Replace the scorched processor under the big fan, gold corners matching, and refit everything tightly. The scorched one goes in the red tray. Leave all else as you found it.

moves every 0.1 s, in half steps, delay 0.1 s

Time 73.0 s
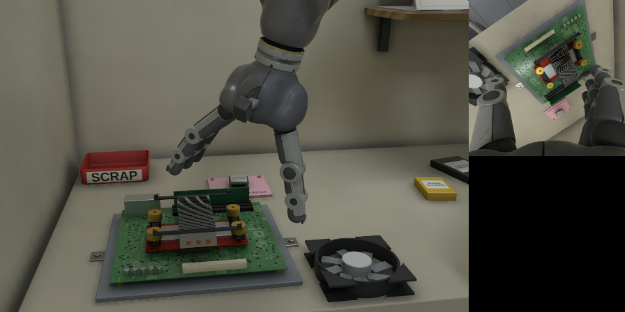C520 R500566412475596512415472544152t500407676i530591678m500590678r470590678e580430374

R480494507488584486500
R479500508486588488500
R477502509483590490500
R479502508481590494500
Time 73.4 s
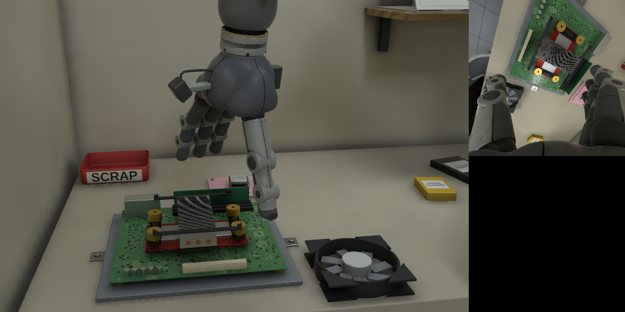C520 R497564413492599513454485587152t500407676i530591678m500590678r470590678e570437365

R483502510482590498500
R483500510481588501500
R483500510482588506500
R484502509483588510500
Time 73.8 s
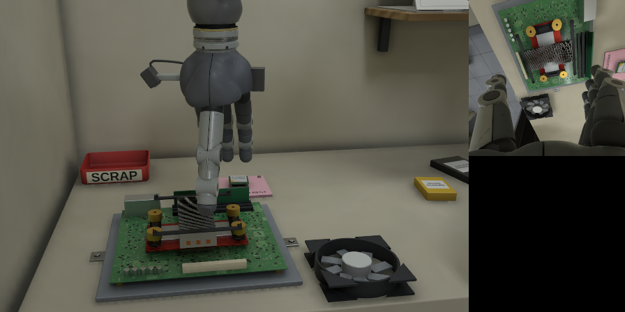C520 R492565414500600500522500598152t500407676i530591678m500590678r470590678e560445364

R486500508484588512500e490510493
R486500508486588515500e494508482
R485502506489586515500
R489508505492578516500
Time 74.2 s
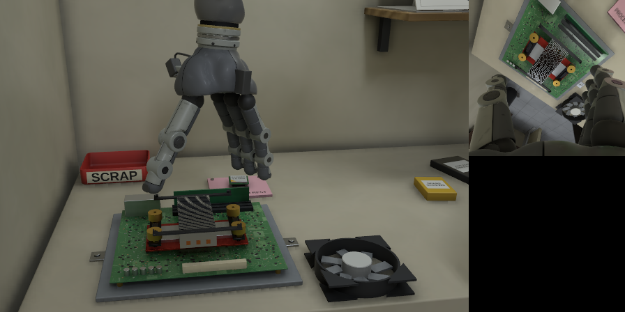C520 R488565416488599491578515560152t500407676i530591678m500590678r470590678e558447362

R491514504496564515500
R494530502499540508500
R497546502501518504500
R498550501501506502500
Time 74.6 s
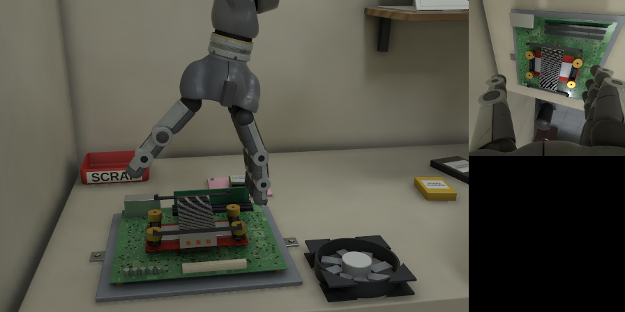C520 R486569417475597495595525516152t500407676i530591678m500590678r470590678e557449356

R500538500
R502520499500500500500
hold
hold
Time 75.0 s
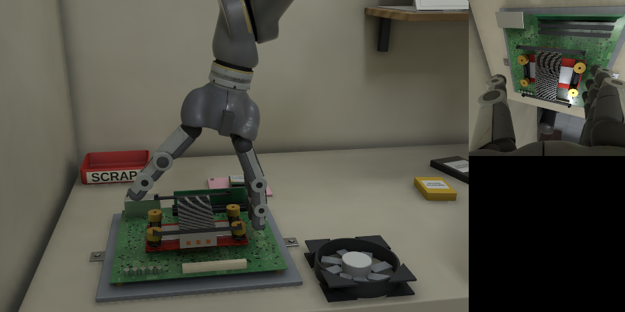C520 R486577417474597497596526513152t500407676i530591678m500590678r470590678e553453356

hold
R500500500
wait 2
R491500477
R478502459
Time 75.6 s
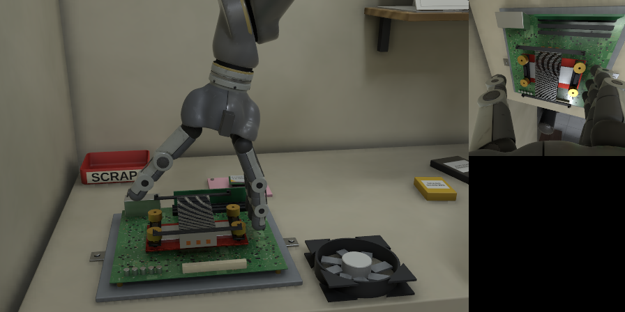C520 R485577417474597497596526513152t500407676i530591678m500590678r470590678e553453356

R469502480
R465500513
R471500528
R480498534i500496502m500494503
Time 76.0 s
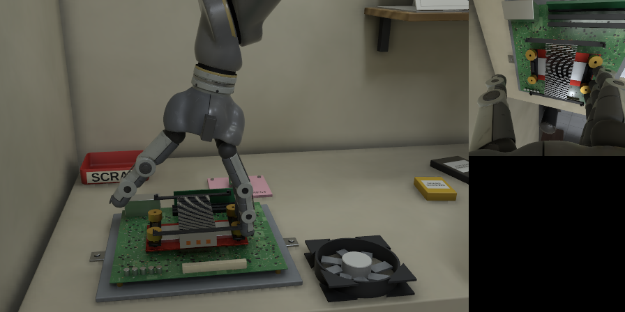C520 R480578413476597496596525511152t500407676i530596676m500596676r470596676e552456354

R484496540i500492504m500492503r500491504
R492496545i500488505m500492503r500487506
R504496541i500484507m500493503r500482509
R519500523i500483507r500481509
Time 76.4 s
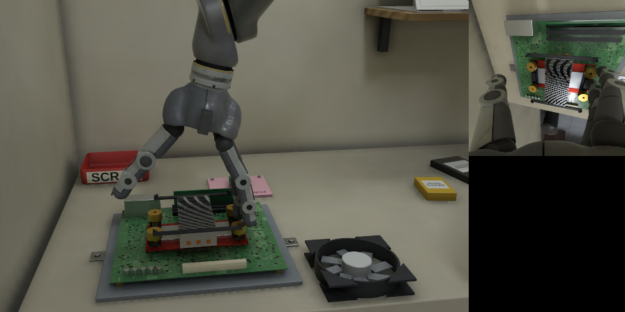C520 R479577420476597496596524510152t500407676i530597675m500590678r470598674e549458357

R531500495i500488505r500485506
R531500468i500496501m500496501r500494502e527480476
R510498449i500504498m500501499r500504498e521490463
R486498449i500507497m500503498r500506497
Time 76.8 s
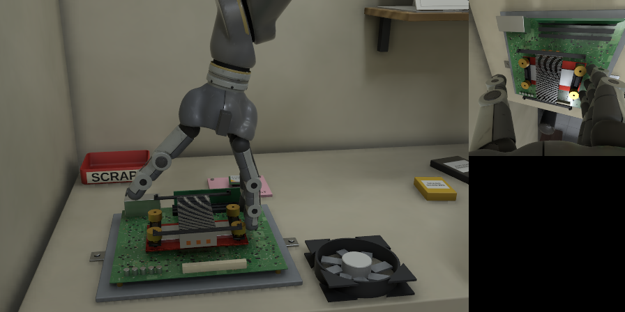C520 R485577417474597496596526512152t500407676i530584681m500586680r470584681e553454357

R470500482i500506498r500507497
R464502515m500502499r500504498
R470500526
R479498532i500496502m500495503r500496502
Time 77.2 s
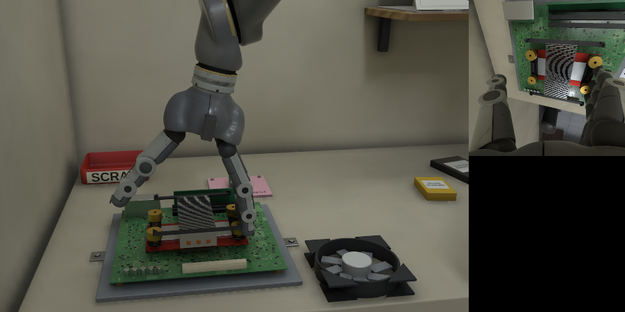C520 R480577413476597496596525511152t500407676i530596676m500596675r470596675e552456354

R486496542i500492504m500492504r500492504
R493496546i500487506m500492504r500487506
R506498540i500483507m500494503r500482508
R521500522i500483507m500498501r500481508
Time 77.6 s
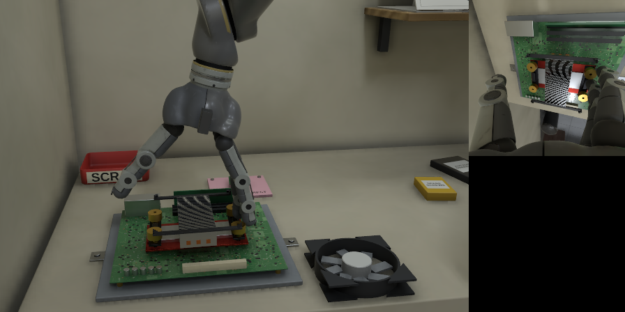C520 R479577420476597496596525510152t500407676i530597676m500590678r470598675e549458357

R531500495i500489504r500486506
R531500468i500499500r500497501
R510500449i500505498m500501499r500505498
R484498450i500507498r500507497
